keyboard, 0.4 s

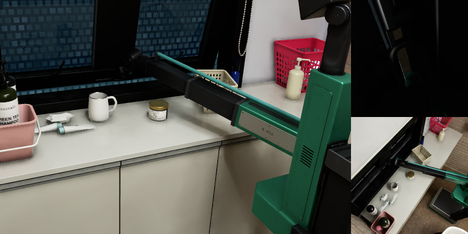R -214 675 1878, -32 71 63, -35 -71 61, 40. Camera 752, 2 42 91, 100 -6 0

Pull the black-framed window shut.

> d15 f3 s29 k3 l2
